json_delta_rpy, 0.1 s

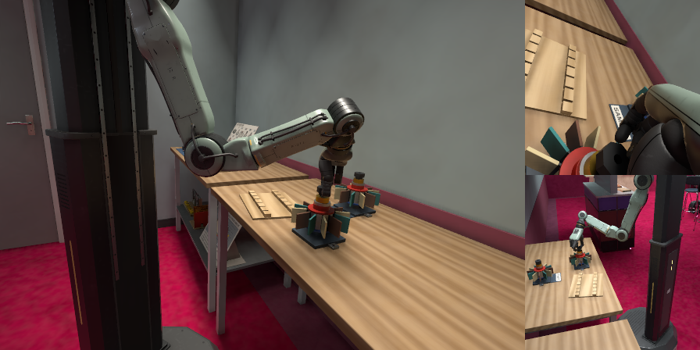R 455 300 144, 0 2 -100, -27 96 2, 29, tips 19 23 130, 22 88 131, 8 53 89, -13 48 80. Base. Camera 624 -439 372, -45 86 -24, 88 47 6

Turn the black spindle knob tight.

{"arm": {"position": {"x": -4.6, "y": -0.9, "z": 0.1}, "grip": 0.23}}
